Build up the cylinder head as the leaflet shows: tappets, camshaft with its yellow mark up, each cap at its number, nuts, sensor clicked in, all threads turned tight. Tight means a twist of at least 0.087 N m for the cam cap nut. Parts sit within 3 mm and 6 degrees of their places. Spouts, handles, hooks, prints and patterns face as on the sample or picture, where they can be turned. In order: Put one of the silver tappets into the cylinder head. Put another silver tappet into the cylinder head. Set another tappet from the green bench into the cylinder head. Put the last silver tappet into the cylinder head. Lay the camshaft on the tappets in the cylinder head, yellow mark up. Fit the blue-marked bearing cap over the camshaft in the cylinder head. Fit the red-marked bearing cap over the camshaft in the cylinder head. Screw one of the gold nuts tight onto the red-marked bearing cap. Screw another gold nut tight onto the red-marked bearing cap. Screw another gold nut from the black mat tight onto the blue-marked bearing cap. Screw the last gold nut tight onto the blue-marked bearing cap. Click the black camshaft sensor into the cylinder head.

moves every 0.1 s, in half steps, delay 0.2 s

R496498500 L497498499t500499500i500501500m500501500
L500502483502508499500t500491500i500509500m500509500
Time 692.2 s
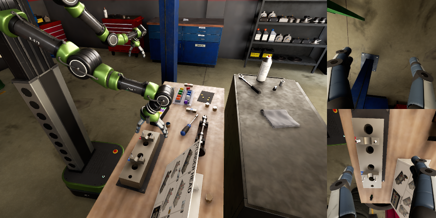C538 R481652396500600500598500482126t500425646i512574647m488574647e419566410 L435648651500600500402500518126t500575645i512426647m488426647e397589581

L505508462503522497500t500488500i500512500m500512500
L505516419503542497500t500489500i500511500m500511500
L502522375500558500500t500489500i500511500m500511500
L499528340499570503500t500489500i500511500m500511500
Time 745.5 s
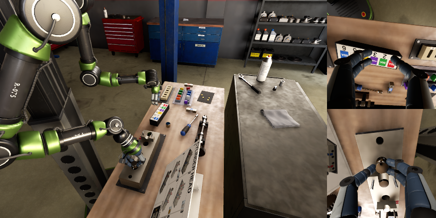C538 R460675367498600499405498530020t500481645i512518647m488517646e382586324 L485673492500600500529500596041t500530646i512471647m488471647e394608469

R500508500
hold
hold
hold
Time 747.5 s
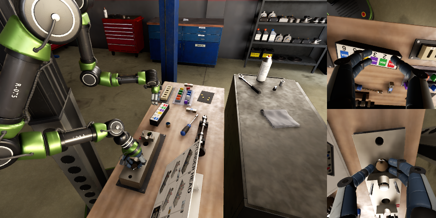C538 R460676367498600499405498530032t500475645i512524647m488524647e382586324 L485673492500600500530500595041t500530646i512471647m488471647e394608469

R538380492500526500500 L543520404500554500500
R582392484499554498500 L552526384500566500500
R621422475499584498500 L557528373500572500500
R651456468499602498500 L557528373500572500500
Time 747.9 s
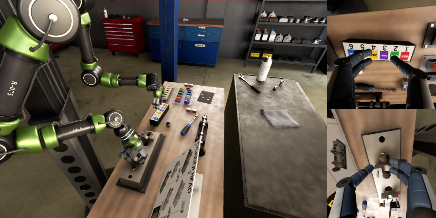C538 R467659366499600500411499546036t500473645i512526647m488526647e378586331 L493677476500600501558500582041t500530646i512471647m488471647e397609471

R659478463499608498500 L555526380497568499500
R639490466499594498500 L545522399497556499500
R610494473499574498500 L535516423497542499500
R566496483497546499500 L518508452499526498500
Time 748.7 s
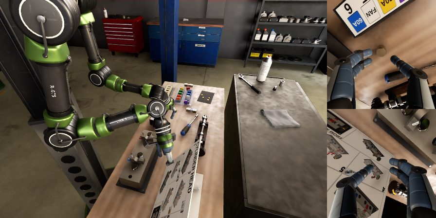C538 R497655360500600500462500592036t500473645i512526647m488526647e406606357 L503682454500600500587499550041t500530646i512471647m488471647e407609470

hold
hold
hold
L498514501
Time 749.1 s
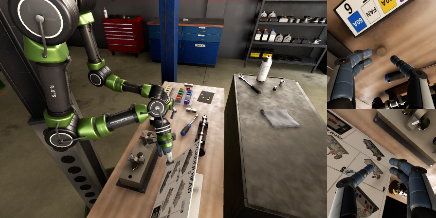C538 R497655360500600500462500592036t500473645i512526647m488526647e407606357 L503682454500600500587499550041t500530646i512471647m488471647e407609470

L498530501498500501500
L500544500
L498546501
L500540500500500500500
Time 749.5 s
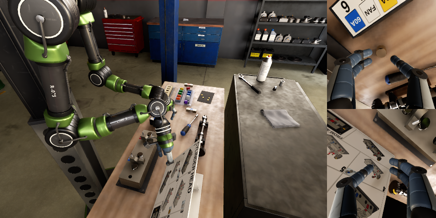C538 R497655360500600500462500592036t500473645i512526647m488526647e407606357 L503686454500600500587500550041t500530646i512471647m488471647e408609470

L498530501
hold
hold
hold
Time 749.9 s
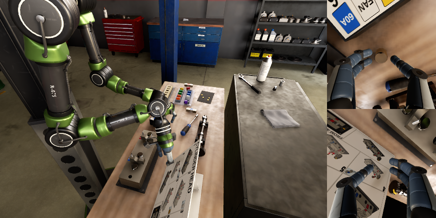C538 R497655360500600500462500592036t500473645i512526647m488526647e407606357 L504691454500600500587500550041t500530646i512471647m488471647e409609469

hold
L498500501
hold
Lt500494500i500505500m500505500
L499500498
Lt500494500i500505500m500505500
Lt500494500i500505500m500505500
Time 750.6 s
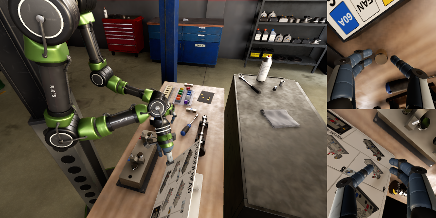C538 R497655360500600500462500592036t500473645i512526647m488526647e407606357 L503692454500600500587500550037t500527646i512473647m488473647e410609469

L497498499t500494500i500505500m500505500
Lt500494500i500505500m500505500
Lt500494500i500506500m500505500
Lt500498499i500502499m500501499
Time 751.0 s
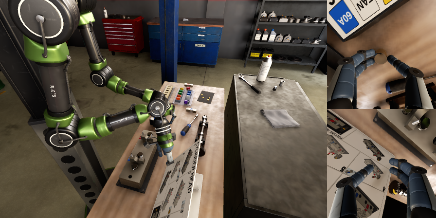C538 R497655360500600500462500592036t500473645i512526647m488526647e407606357 L504692454500600500587500550025t500520646i512478647m488479647e410609469

Lt500492497i500506498m500506498
Lt500486494i500510496m500510496
L498496501t500483492i500513495m500513495
L498490501t500484493i500513495m500513496
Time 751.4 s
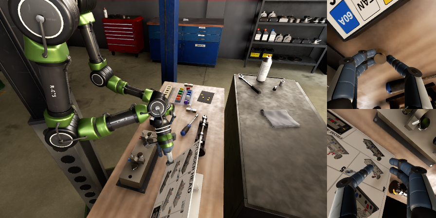C538 R497655360500600500462500592036t500473645i512526647m488526647e407606357 L503692454500600500587500550021t500518645i512479647m488480646e410609469

L498480501i500514496
L498472501m500513496
L497466499
L497462499
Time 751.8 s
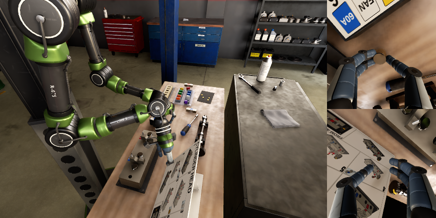C538 R497655360500600500462500592036t500473645i512526647m488526647e407606357 L503690454500600500587500550021t500517645i512479647m488480646e409609469

L497466499
hold
hold
L498496501
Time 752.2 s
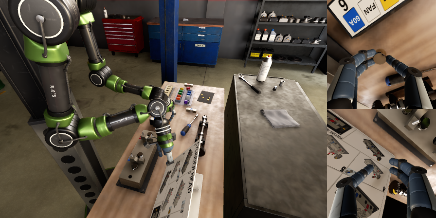C538 R497655360500600500462500592036t500473645i512526647m488526647e407606357 L503684454500600500587500550021t500517645i512479647m488480646e408609470

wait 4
L498498501
hold
hold
L487482483500508500500
L474466465500516500500
L454442436500530500500
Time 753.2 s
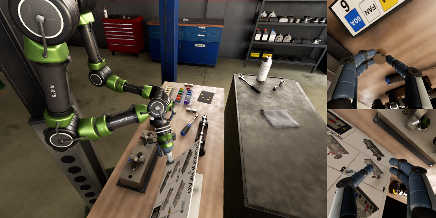C538 R497655360500600500462500592036t500473645i512526647m488526647e407606357 L503684454500600500587500550021t500517645i512479647m488480646e407609470

L439426414500540500500
L431410398500548500500t500486495i500515495
L426404389500552500500
L422400386498554501500
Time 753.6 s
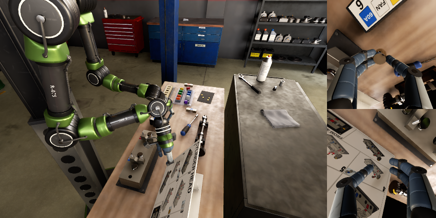C538 R497655360500600500462500592036t500473645i512526647m488526647e407606357 L497675444500600500594500535021t500517645i512479647m488480646e401609473

L422398384499554503500
L419398383499554503500
L419404383499554503500
L418432381498556501500
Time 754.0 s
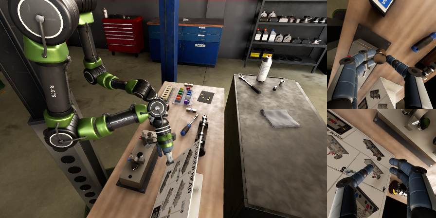C538 R497655360500600500462500592036t500473645i512526647m488526647e407606357 L486660426500600500600500507021t500518645i512480647m488480646e399609476

L422472386498554501500
L442534415498540501500
L464586450
L483606479
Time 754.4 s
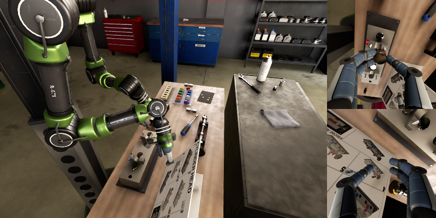C538 R497655360500600500462500592036t500473645i512526647m488526647e407606357 L474650407500600500597500477021t500518645i512480647m488480646e402609476

L493600494
L497580499500502500500
L498562501
L498540501
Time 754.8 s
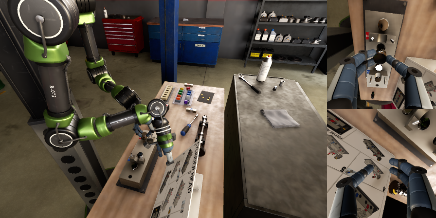C538 R497655360500600500462500592036t500473645i512526647m488526647e407606357 L471665403500600500596500471021t500518645i512480647m488480646e402609476

hold
hold
L498502501
hold
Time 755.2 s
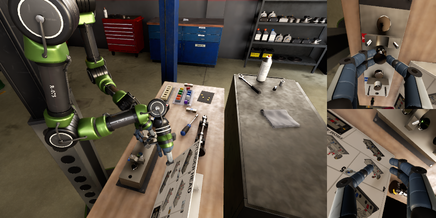C538 R497655360500600500462500592036t500473645i512526647m488526647e407606357 L471672403500600500596500471021t500518645i512480647m488480646e402609476

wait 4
L500498500501500502500
L499500498501500504500
L501500497502500506500
L501502497504500505500
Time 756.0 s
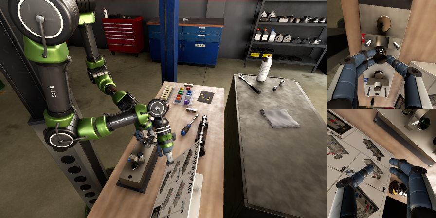C538 R497655360500600500462500592036t500473645i512526647m488526647e407606357 L471672403499600501596501471021t500518645i512480647m488480646e402609476

L501504497504500505500
L500508500
L498512501
L498514501501500502500
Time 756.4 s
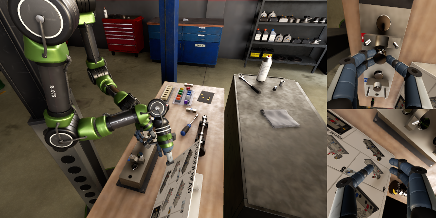C538 R497655360500600500462500592036t500473645i512526647m488526647e407606357 L471673402497600502596504471021t500518645i512480647m488480646e403609474

L498518501
L498520501
L498516501
hold
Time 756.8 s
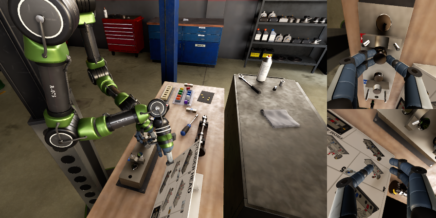C538 R497655360500600500462500592036t500473645i512526647m488526647e407606357 L471675402495600503595505471021t500518645i512480647m488480646e404609473

hold
hold
Lt500486495i500515494
hold
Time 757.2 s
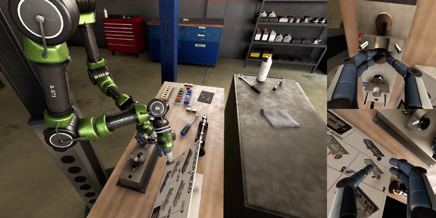C538 R497655360500600500462500592036t500473645i512526647m488526647e407606357 L471677402495600503595505471021t500518645i512480647m488480646e404609473

Lt500489497i500511496m500510497
Lt500496499i500504499m500503499
Lt500500499i500499500m500499500
L498500501t500501499i500497500m500497500
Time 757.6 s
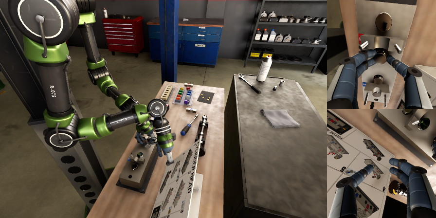C538 R497655360500600500462500592036t500473645i512526647m488526647e407606357 L471677402495600503595505471021t500519646i512480647m488480646e404609473

Lt500503499i500496500m500496500
Lt500503500i500496500m500496500
hold
Lt500503500i500499500m500499500
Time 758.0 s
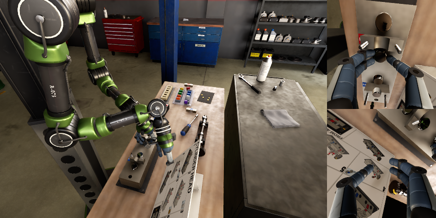C538 R497655360500600500462500592036t500473645i512526647m488526647e407606357 L471677402495600503595505471029t500522645i512475647m488476647e404609473

Li500501500m500501500
Lt500502500m500501500
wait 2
L500474500t500503501i500498500m500498500
R500498504502498499500 L502446499499498498500
R508488521507486502500 L514420497498484494500t500502500
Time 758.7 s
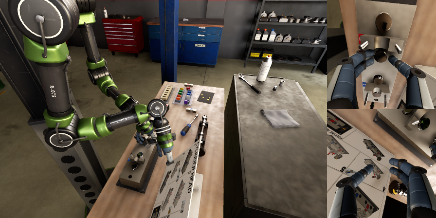C538 R497655360500600500462500592036t500473645i512526647m488526647e407606357 L471677402495600503595505471032t500525645i512476647m488476647e404609473

R517476545513470506500 L526406501495466491500
R536458578522448513500 L531408531495436491500
R555446605529430519500 L527416565498408494500
R581444617531422525500 L528438585499390498500
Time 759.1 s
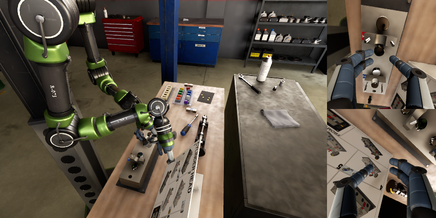C538 R499653364498600504453496588036t500473645i512526647m488526647e410607357 L474665402498600501598502481036t500527645i512474647m488474647e404609473

R605450618532424528500 L536460589500380500500
R629462607529434530500 L543480584502376499500
R647476594524444529500 L550492579502376499500
R657494579520454529500 L555506575501376502500
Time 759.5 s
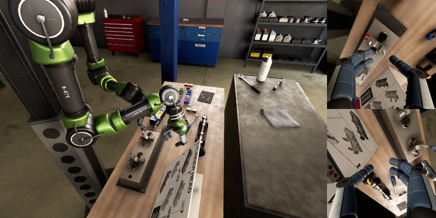C538 R514644384477596516423472557036t500473645i512526647m488526647e433609363 L480655416499600499589501546036t500527645i512474647m488474647e405609471

R657514568517462528500 L563520570495378504500
R632556554513472523500 L576538565488378507500
R599596541510480515500 L590550562478382509500
R557624525505488509500 L596546562466384507500
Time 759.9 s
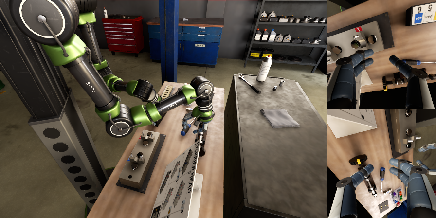C538 R535645395459590517418456537036t500473645i512526647m488526647e464602371 L488657426499600496548504587036t500527645i512474647m488474647e413609465

R526628512 L598534561458386501500
R506610504 L595518553453388494500
R496584501 L593508542455388487500
R496552500 L583502520461386483500
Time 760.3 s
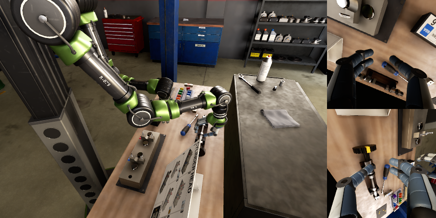C538 R545663400452586516419449529036t500473645i512526647m488526647e474598374 L503664435504597478487523597036t500527645i512474647m488474647e424607464

L570500503471384481500
L545498494483382483500
L525498493492380490500
R496500500 L516498492497378499500
